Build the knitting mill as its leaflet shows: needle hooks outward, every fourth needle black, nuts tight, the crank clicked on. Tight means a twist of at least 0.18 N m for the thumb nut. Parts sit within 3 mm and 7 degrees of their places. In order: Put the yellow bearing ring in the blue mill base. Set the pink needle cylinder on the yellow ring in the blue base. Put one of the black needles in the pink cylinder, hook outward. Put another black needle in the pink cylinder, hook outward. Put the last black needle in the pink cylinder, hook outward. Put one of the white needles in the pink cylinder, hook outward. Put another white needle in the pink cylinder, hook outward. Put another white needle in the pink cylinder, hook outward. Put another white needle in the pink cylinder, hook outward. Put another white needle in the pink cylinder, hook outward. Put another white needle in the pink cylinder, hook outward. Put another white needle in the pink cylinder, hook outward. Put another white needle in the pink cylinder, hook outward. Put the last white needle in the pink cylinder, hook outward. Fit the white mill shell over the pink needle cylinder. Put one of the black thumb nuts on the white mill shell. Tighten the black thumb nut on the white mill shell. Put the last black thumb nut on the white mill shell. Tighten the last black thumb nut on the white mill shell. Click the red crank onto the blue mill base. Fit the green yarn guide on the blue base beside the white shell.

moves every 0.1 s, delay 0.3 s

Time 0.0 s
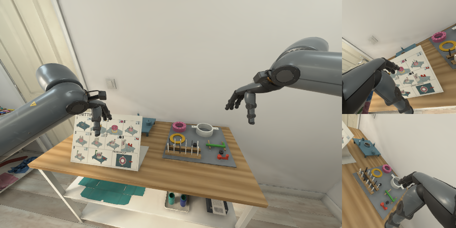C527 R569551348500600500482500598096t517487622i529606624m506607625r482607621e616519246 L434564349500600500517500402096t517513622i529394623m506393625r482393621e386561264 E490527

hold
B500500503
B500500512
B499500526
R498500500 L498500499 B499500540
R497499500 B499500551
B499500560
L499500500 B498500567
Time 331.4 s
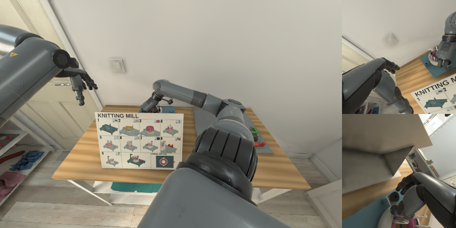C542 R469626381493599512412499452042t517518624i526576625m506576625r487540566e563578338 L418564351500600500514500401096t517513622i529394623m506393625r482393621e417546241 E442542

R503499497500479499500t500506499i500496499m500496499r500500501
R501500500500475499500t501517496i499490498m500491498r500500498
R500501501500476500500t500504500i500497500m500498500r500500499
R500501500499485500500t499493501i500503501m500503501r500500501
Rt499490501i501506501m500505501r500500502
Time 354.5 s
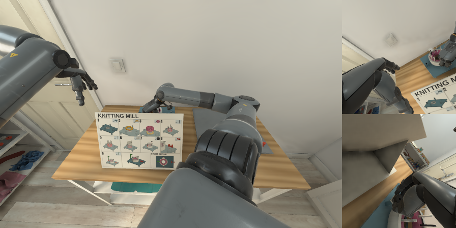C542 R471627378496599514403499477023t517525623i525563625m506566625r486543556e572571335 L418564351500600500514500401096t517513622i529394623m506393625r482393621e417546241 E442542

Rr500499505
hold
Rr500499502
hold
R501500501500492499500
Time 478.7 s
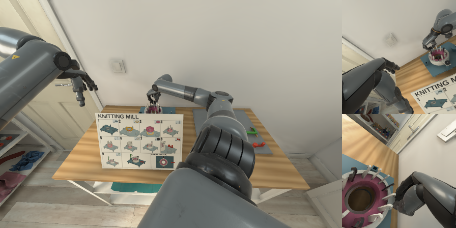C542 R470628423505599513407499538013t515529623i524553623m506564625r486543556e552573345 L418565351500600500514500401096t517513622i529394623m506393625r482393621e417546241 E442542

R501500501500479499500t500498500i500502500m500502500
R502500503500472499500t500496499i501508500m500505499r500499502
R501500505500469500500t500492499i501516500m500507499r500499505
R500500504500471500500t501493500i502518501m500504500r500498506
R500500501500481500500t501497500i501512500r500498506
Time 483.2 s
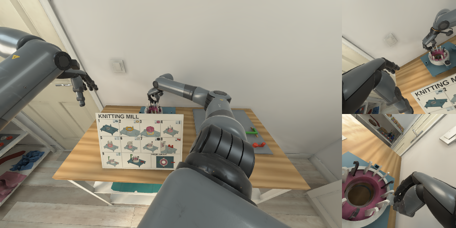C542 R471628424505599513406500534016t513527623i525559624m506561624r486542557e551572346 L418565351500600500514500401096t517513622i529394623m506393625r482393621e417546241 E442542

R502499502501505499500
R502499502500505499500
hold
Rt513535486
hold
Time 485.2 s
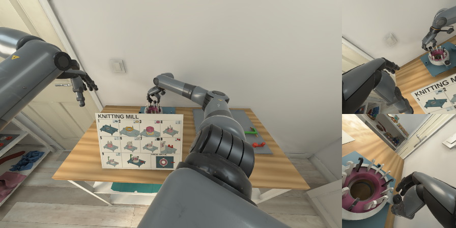C542 R471628425503599514402500522037t516520623i526574624m506573625r487540565e549573346 L417565351500600500514500401096t517513622i529394623m506393625r482393621e417546241 E442542

R500485500
R501481499
R503479498
R512477495500502500500
R520477490499503500500e525477493
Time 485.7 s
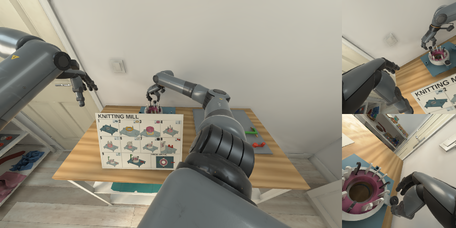C542 R471622425503599514402500522038t517520623i526575624m506574625r487540567e550570346 L417565351500600500514500401096t517513622i529394623m506393625r482393621e417546241 E442542

R523486489499504500500e526478491
R519495491e520483492 L502499499
R510501494e511493495 L501500500
R502501499500501500500
R499501500 L498500500
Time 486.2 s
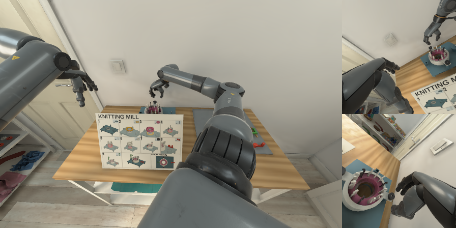C542 R481613421504599514404500526038t517520623i526575624m506574625r487540567e560560344 L418565351500600500514500401096t517513622i529394623m506393625r482393621e417546241 E442542

hold
R500499499 L500500499
Re498515500
R501500500e496533498
Re493538497 L500500501
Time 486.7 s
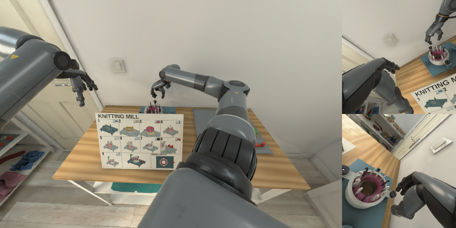C542 R481613420504599513404500527038t517520623i526575624m506574625r487540567e562560343 L418565351500600500514500401096t517513622i529394623m506393625r482393621e417546241 E442542

Re490536496
Re485536496
Re482535495
Re479533495
R500500500e476530495
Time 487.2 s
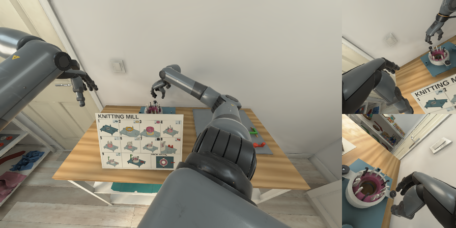C542 R481614420504599513404500527038t517520623i526575624m506574625r487540567e557579341 L418565351500600500514500401096t517513622i529394623m506393625r482393621e417546241 E442542

Re478523496
hold
hold
hold
hold
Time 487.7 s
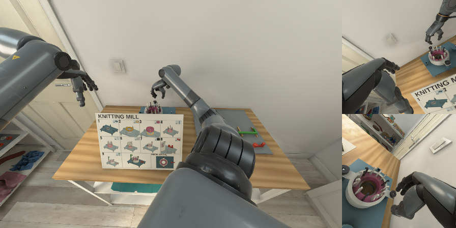C542 R481614420504599513404500527038t517520623i526575624m506574625r487540567e548592338 L418565351500600500514500401096t517513622i529394623m506393625r482393621e417546241 E442542

R502500499499500500500
R511501494499502500500
R522503489500504500500
R537505481499506500500
R549506476498508501500
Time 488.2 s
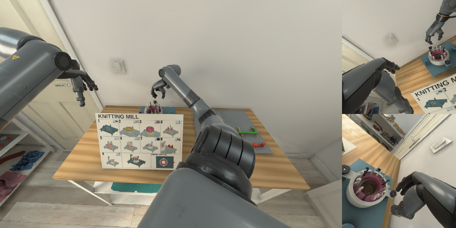C542 R483614419504599513404500528038t517520623i526575624m506574625r487540567e549592337 L418565351500600500514500401096t517513622i529394623m506393625r482393621e418546241 E442542

R555507473498509501500
R556507473499509500500
R556507472499510500500e528515460
R556507472498510500500
R556508472498509500500 L499500499
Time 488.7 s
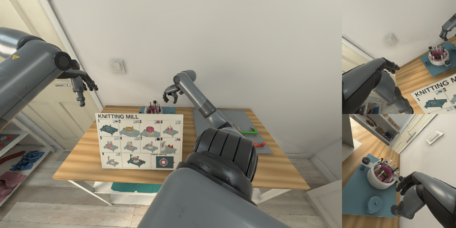C542 R508617407504599511409500542038t517520623i526575624m506574625r487540567e567600321 L418565351500600500514500401096t517513622i529394623m506393625r482393621e417546241 E442542

R556508473498509500500
R556508473498509501500
R556507472498509501500
R556507472498510501500
R556507473498510500500
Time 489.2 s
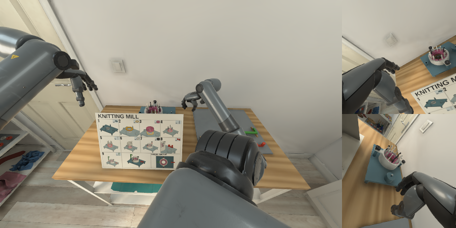C542 R539620392505600508418499557038t517520623i526575624m506574625r487540567e579605298 L418565351500600500514500401096t517513622i529394623m506393625r482393621e417546241 E442542

R556507473498510500500 L501500500
R556507473499509501500
R556508472499509501500
R556508472498509501500
R556507473498510501500
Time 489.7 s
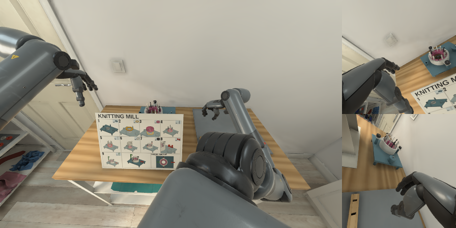C542 R569624377504600505430499571038t517520623i526575624m506574625r487540567e583605277 L418565351500600500514500401096t517513622i529394623m506393625r482393621e417546241 E442542

R556507473499510501500
R556507473499509501500e500495483
R556507472499509501500
R556507473499510501500
R555509473499510501500
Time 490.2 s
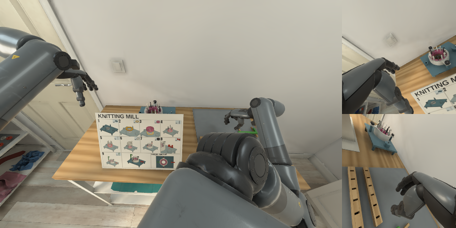C542 R600628362502600502444499583038t517520623i526575624m506574625r487540567e584602264 L418565351500600500514500401096t517513622i529394623m506393625r482393621e417546241 E442542

R550515475499509501500
R543522479499507500500
R527525487499504500500
R510524495 L499500500
R501515500500501499500
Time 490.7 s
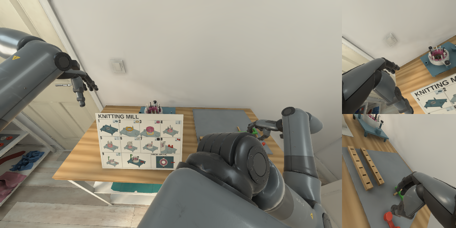C542 R628636349500600500458500591038t517520623i526575624m506574625r487540567e586599260 L418565351500600500514500401096t517513622i529394623m506393625r482393621e417547241 E442542

R499505500
hold
hold
R501500500
hold
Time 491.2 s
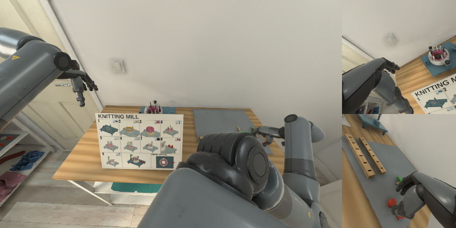C542 R631642348500600500460500592038t517520623i526575624m506574625r487540567e585600260 L418565351500600500514500401096t517513622i529394623m506393625r482393621e417547241 E442542

hold
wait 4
R499499500
hold
R500500500
hold
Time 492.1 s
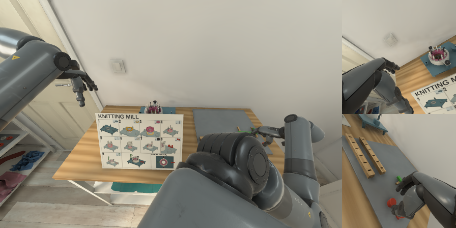C542 R631642348500600500460500592038t517520623i526575624m506574625r487540567e585600260 L418565351500600500514500401096t517513622i529394623m506393625r482393621e417547241 E442542

hold
R500507499
R499515497
R499518498
R500516499
R500510500
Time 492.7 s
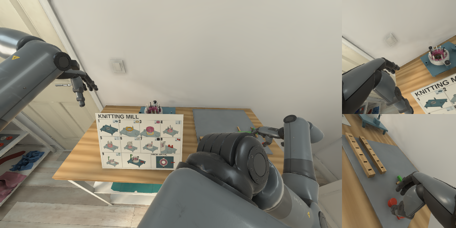C542 R631645347500600500460500592038t517520623i526575624m506574625r487540567e585601260 L418565351500600500514500401096t517513622i529394623m506393625r482393621e417547241 E442542

hold
hold
hold
Rt500504500i500496500m500495500
hold
Ri500496500m500495500
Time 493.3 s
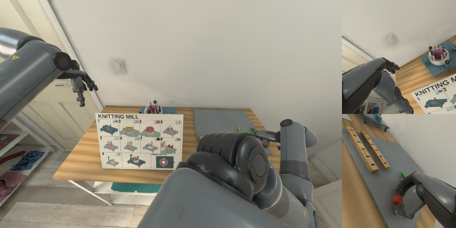C542 R630650347500600500460500592038t517520623i526575624m506574625r487540567e584602261 L418565351500600500514500401096t517513622i529394623m506393625r482393621e417547241 E442542

Rt500503500i500496500m500495500
Ri500496500m500495500
Rt500503500i500496500m500495500
Rt500503500i500496500m500495500
Rt500503500i500496500m500495500
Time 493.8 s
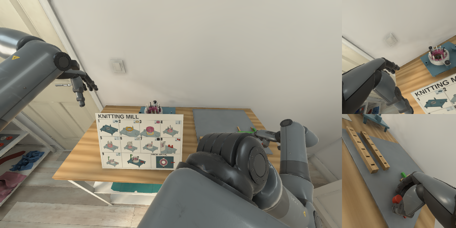C542 R630650347500600500460500592026t517524623i525568624m506567625r487540567e584602261 L418565351500600500514500401096t517513622i529394623m506393625r482393621e417547241 E442542

Rt500503500i500496500m500495500
Rt500499500i500496500m500500499
Ri500496500m500501499
Rt500499500i500496500
Ri500496500
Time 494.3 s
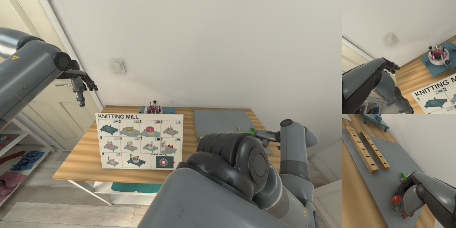C542 R631650347500600500460500592019t517526623i525562624m506562625r487540567e584602261 L418565351500600500514500401096t517513622i529394623m506393625r482393621e417547241 E442542

Rt500503500i500499500
Rt500507499i500499499m500498499r500500499
Rr500500497
Rt501507499i500497499m500497500
Ri500496499r500500497
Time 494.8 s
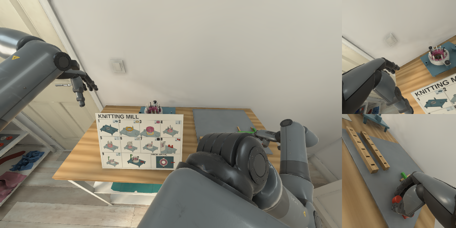C542 R630650347500600500460500592019t517526624i525560625m506563624r487540566e584602261 L418565351500600500514500401096t517513622i529394623m506393625r482393621e417547241 E442542

Rt501507499i500495499m500496499r500500497
Rt501508498m500496498r500500497
Rt501509498m500496498r500500497
R500499500t501510498i500495499m500495499r500500497
R500496500
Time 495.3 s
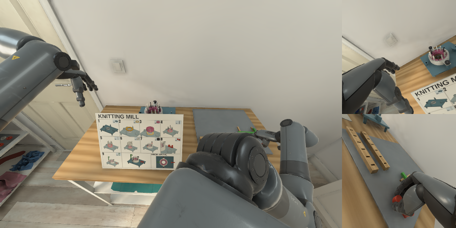C542 R630650347500600500460500592017t517527624i525560625m506562624r487540562e584602261 L418565351500600500514500401096t517513622i529394623m506393625r482393621e417547241 E442542

R498489500i500494498r500501498
R495480502
R483477507
R465479515i500496499m500495498r500501499 L500500500
R450484522e489512499
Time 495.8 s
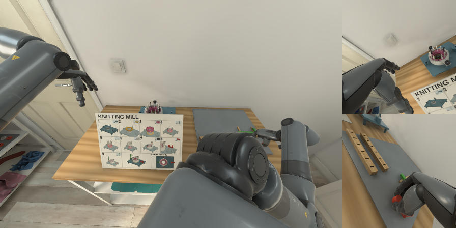C542 R629644348501600500460500592016t517527624i525559624m506561625r487541558e584601260 L418565351500600500514500401096t517513622i529394623m506393625r482393621e417547241 E442542

R443488526t501511497i500495498r500501499e487514503 L499500500
R442491526t501513497i500494498m500494497r500501499e488513505
R443491526500499501500t501514496i499493498m500493497e490512508
R444491525e491511512 L501500500
R443491525e492511515
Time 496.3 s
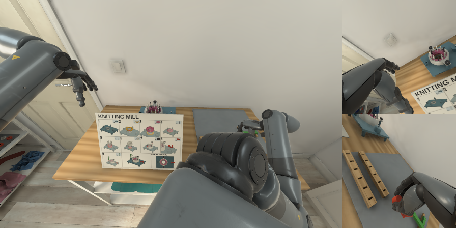C542 R604637359501600500460500592016t517528624i525559624m506561625r486543557e579606259 L418565351500600500514500401096t517513622i529394623m506393625r482393621e417546241 E442542

R442491525e492511518
R442491526e492511522
R443491526e491510526
R443491525500499500500t501511497i500495498m500494497e490509530
R443491525t501509498i500496499m500495498
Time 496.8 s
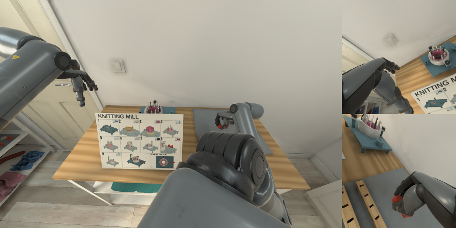C542 R573632372500600500459500591015t517528623i525559625m506561625r486543556e574612268 L418565351500600500514500401096t517513622i529394623m506393625r482393621e417546241 E442542

R443491525
R444491525500500500500
R445491524
R452492521
R465494515
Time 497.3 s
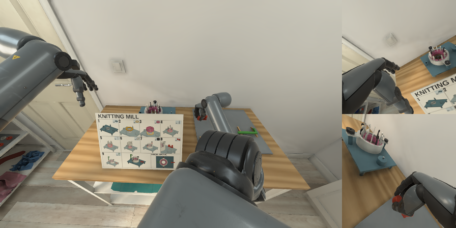C542 R542627386500600499459501591016t517527624i525559625m506561625r486543556e568616286 L418565351500600500514500401096t517513622i529394623m506393625r482393621e417546241 E442542

R479496509
R491498503
hold
hold
R501500500
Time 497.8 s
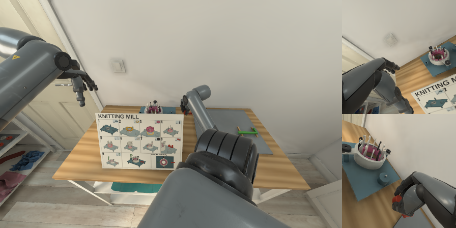C542 R525625393500600499459501591016t517527624i525559625m506561625r486543556e563617297 L418565351500600500514500401096t517513622i529394623m506393625r482393621e417546241 E442542

Re509494501
Re527483502
Re539473502
Re540466503 L501499499
R500499500e537463504
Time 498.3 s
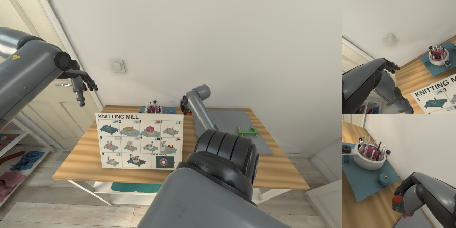C542 R525625393500600499458501591016t517527624i525559625m506561625r486543556e568613298 L418565351500600500514500401096t517513622i529394623m506393625r482393621e418546241 E442542

Rt502511497i500495498e533460506 L499500499
R499500500t502510498i500496498e530458507
R499500500500499500500e526456508
Re521457508
Re512472504
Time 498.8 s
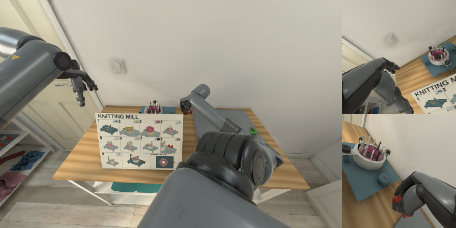C542 R525625393500600499458501591016t517527624i525559624m506561624r486543556e588593300 L418565351500600500514500401096t517513622i529394623m506393625r482393621e417546241 E442542

Rt500510498
hold
hold
hold
R490498504
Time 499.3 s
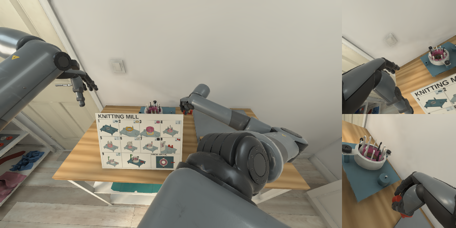C542 R525625393500600499458501591016t517527624i525559624m506561624r486543556e593581302 L418565351500600500514500401096t517513622i529394623m506393625r482393621e417546241 E442542

R476496510
R460495517
R453496521
R460502518
R474508511500500500500t501512497i500495499m500494497e485498521
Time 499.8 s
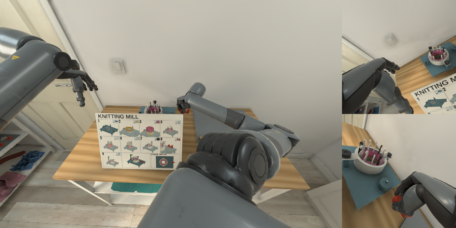C542 R515624398500600499458501591016t517527624i525559624m506561625r486543556e588582311 L418565351500600500514500401096t517513622i529394623m506393625r482393621e417547241 E442542

R489507505t501513497
Rt502514496i500494498m500493497
Rt501512497i500495499m500494498
Rt501509498i500496499m500495498 L500500500
hold
